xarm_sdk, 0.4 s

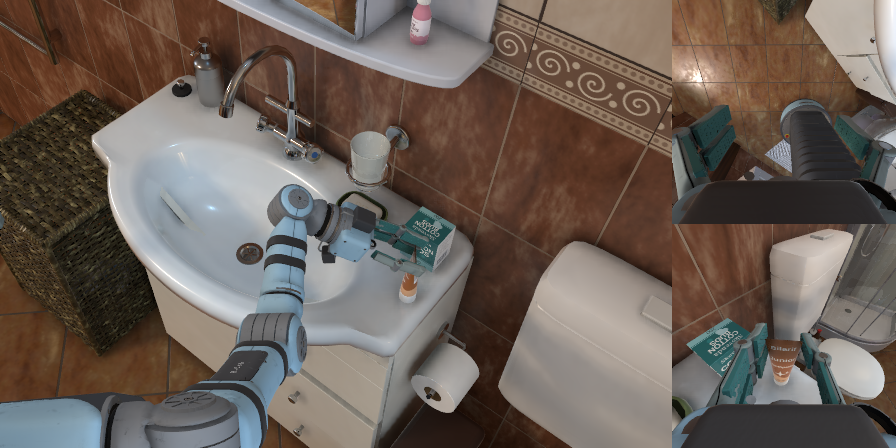R 449 -538 123, -18 -88 -44, -98 17 5, 42. L 552 212 158, 0 0 -100, 0 -100 0, 120. Camera -225 -306 1069, 62 -9 -78, -11 -99 2
right.set_servo_cartesian([448.7, -538.4, 122.9, 173.2, -64.0, -93.8])
right.set_gripper_position(296)
left.set_servo_cartesian([551.9, 212.0, 158.3, 180.0, 0.0, 0.0])
left.set_gripper_position(850)

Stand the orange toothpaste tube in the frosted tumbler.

right.set_servo_cartesian([449.0, -538.4, 133.6, 173.2, -64.1, -93.7])
right.set_gripper_position(230)
left.set_servo_cartesian([552.0, 211.7, 158.3, 180.0, 0.0, 0.0])
